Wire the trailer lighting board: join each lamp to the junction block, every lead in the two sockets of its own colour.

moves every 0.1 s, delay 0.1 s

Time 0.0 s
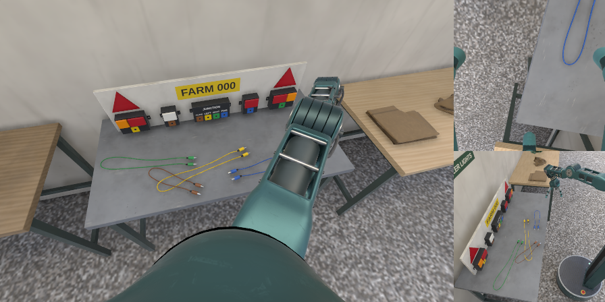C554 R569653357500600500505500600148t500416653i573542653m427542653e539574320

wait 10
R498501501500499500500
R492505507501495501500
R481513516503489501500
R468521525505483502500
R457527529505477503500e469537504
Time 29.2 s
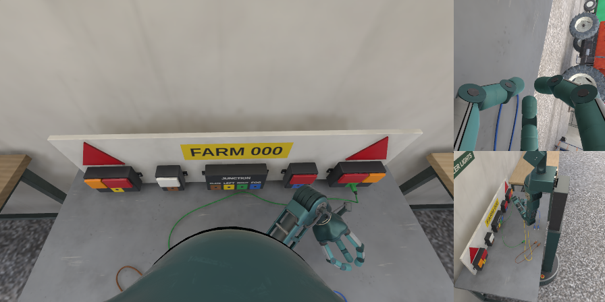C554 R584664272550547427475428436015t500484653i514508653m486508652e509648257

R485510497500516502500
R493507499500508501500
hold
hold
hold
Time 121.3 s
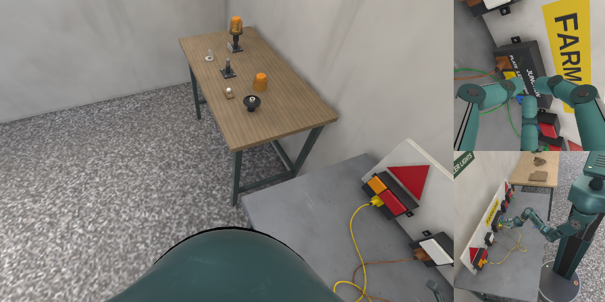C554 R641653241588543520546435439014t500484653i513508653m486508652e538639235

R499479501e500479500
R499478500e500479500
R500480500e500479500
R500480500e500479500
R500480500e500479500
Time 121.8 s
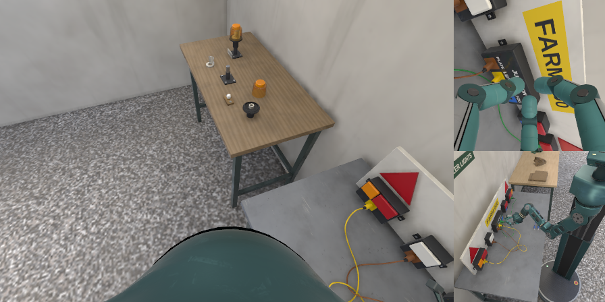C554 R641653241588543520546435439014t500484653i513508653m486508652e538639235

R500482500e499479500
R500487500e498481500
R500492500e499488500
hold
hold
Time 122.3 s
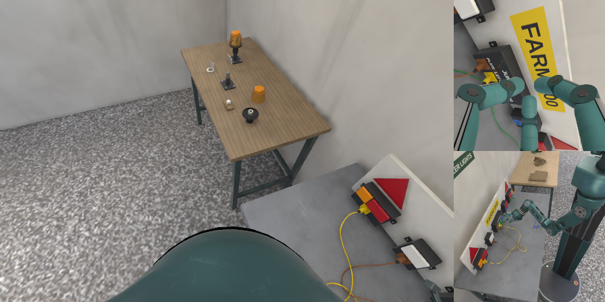C554 R641655241588543521546435439014t500484653i513508653m486508652e538639235

B500500499
B497500495
B492500486
B485500474
R500499496 B479501462
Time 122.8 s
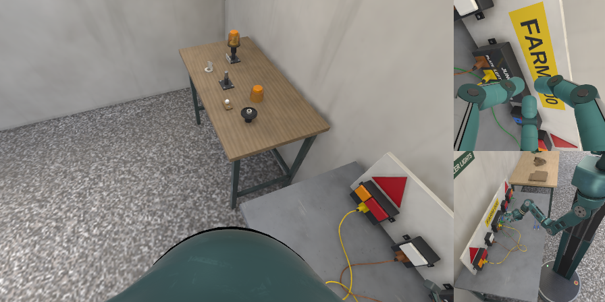C554 R641655241588543520546435440014t500484653i513508653m486508652e538639232

B473501452
B468502444
B464502437
R499499499 B460503430
B457503425
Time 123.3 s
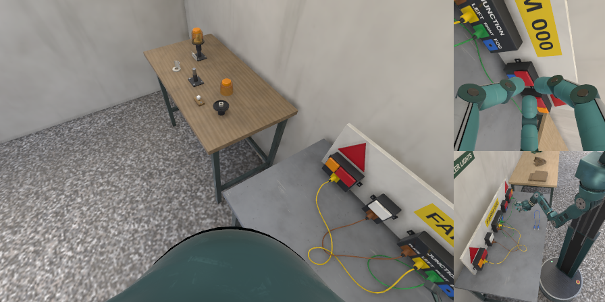C554 R641655241588543520546435439014t500484653i513508653m486508652e537639235

R499499498 B454503421
B453504419
B453504417
B454504419
B455503424
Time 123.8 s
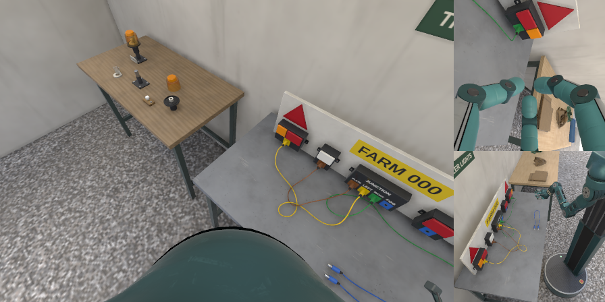C554 R641655240588543521546435439014t500484653i513508653m486508652e537639235

B458503428
B461503432
B465503439
B470502449
R499500502 B475502459
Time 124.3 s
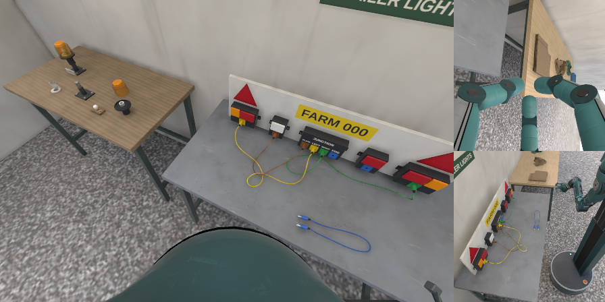C554 R641655241588543521546435439014t500484653i513508653m486508652e538639235

B481501468
R499500504 B487501478
B494501489
R500500504 B502501495
B511501494
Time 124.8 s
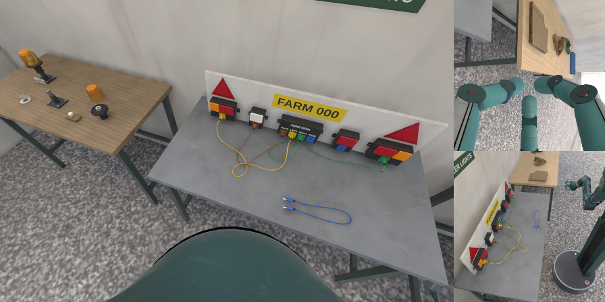C554 R641655241588543521546435439014t500484653i513508653m486508652e538639236

B521501488
B530500481
B539500475
R500500501 B547499472
B554499469
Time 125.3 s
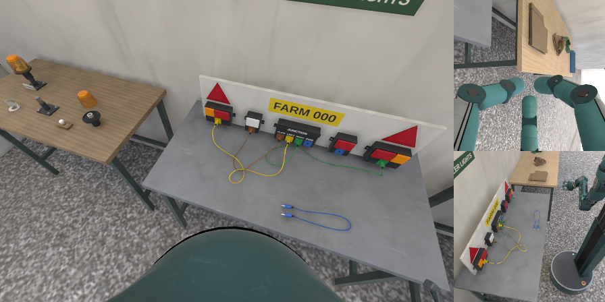C554 R641655241588543521546435439014t500484653i513508653m486508652e538639236

B560498466
B565497465
B569497464
B572497464
B573497465
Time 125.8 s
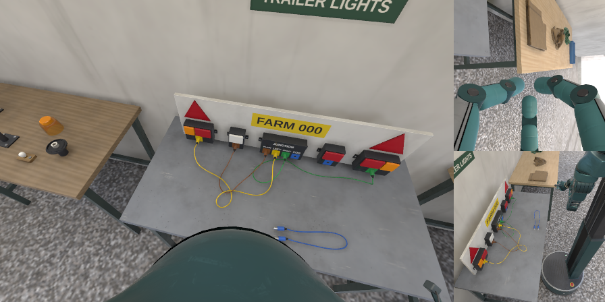C554 R641655241588543521546435439014t500484653i513508653m486508652e538639235

B572497465
B569497467
B566497468
B562497472
B556498476
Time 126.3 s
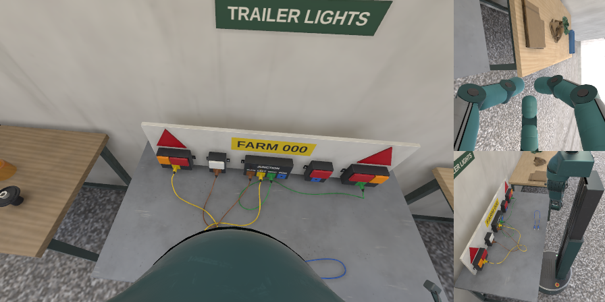C554 R641655241588543520546435439014t500484653i513508653m486508652e538639234

B549498480
B541498482
R500500499 B532498486
B523499492
B514499497
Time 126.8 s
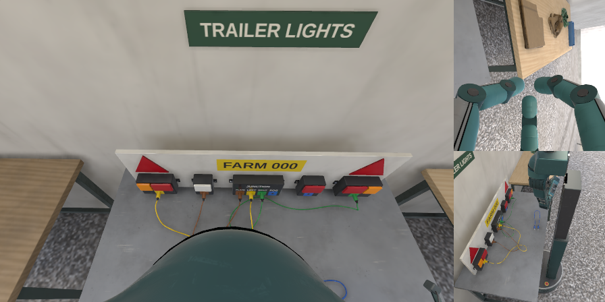C554 R641655240588543520546435440014t500484653i513508653m486508652e538639234

hold
hold
hold
hold
hold
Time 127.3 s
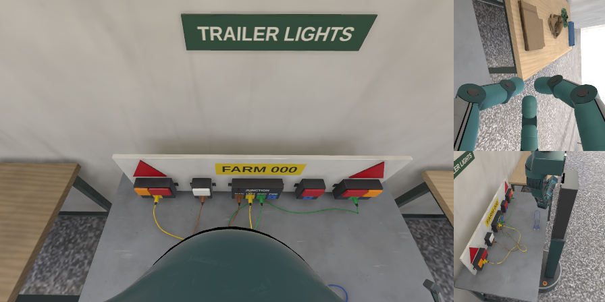C554 R641655241588543520546435439014t500484653i513508653m486508652e538639235

hold
R497506504496496500500 B500500500
R492512507492490500500
R486521512486482500500
R480529517481474501500
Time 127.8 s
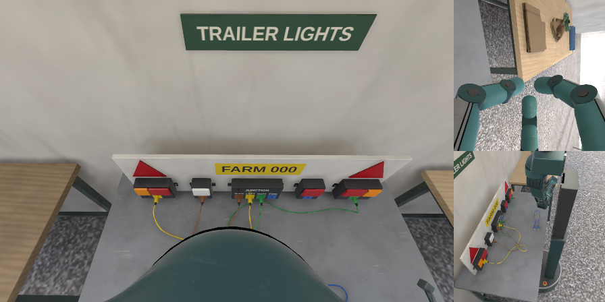C554 R639658242587544524550432446014t500484653i513508653m486508652e537639235

R473536521479467502500
R467539524478462503500
R462539523479459504500
R459538521481457506500
R456536518483457508500
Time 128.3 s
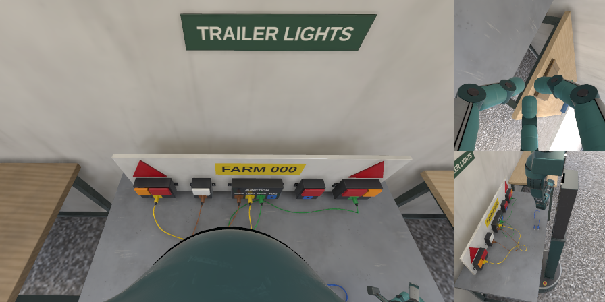C554 R624676254562560551565425509014t500484653i513508653m486508653e536640238

R455534516485456509500
R453532513488456511500
R451530510490456513500
R449528506491456515500
R448526503492456516500
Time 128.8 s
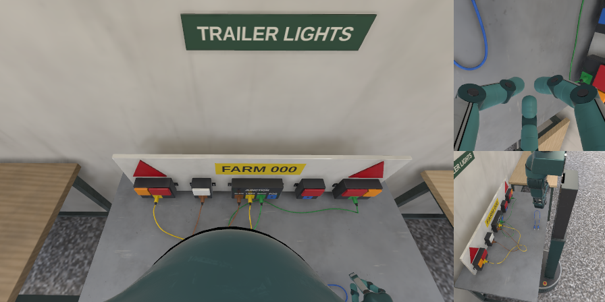C554 R598695262503580560543445572014t500484653i513508653m486508653e538640243

R449524500493457518500
R450521497494458520500
R452519494495459521500
R453518492496461522500
R459516492497467520500
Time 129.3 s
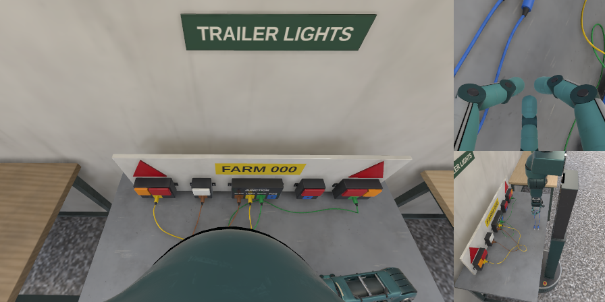C554 R570707260439575527492461592014t500484653i513508653m486508653e541638251

R467514492497474517500
R476511494498482512500
R485508496499489507500
R493505498500495503500
hold
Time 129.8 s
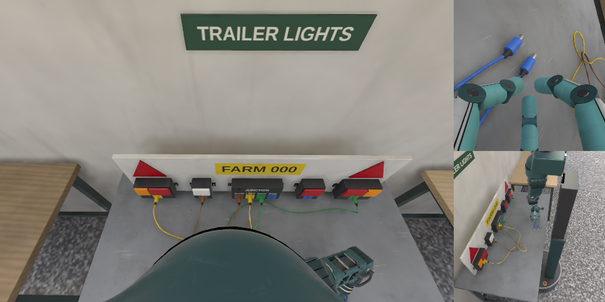C554 R553713255417555491464458583014t500484653i513508653m486508653e544635259

hold
hold
R492505500500498499500
R484510500500495498500
R479514499500494498500
